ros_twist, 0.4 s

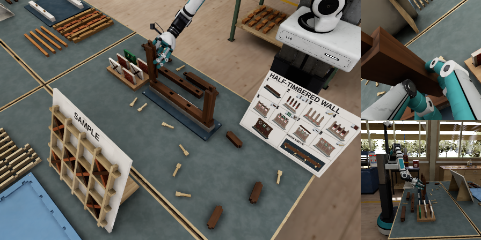R 524 -527 224, 88 1 -47, -47 1 -88, 54, tips 0 28 100, 22 -7 150, 23 28 155, -24 31 155, -21 -6 150. Base. Camera 1118 219 1007, -43 -41 -81, -68 73 -1

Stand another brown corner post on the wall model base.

twist: {linear: {x: 0.003, y: 0.004, z: 0.001}, angular: {x: 0.00, y: 0.00, z: 0.00}}
gripper: {position: 0.039}
thumb: {thumb_x: 0.000, thumb_y: 0.000, thumb_z: 0.000}
index: {index_x: 0.000, index_y: 0.000, index_z: 0.000}
middle: {middle_x: 0.000, middle_y: 0.000, middle_z: 0.000}
ring: {ring_x: 0.000, ring_y: 0.000, ring_z: 0.000}
little: {little_x: 0.000, little_y: 0.000, little_z: 0.000}
cmd_vel: {linear: {x: 0.000, y: 0.000}, angular: {z: 0.000}}
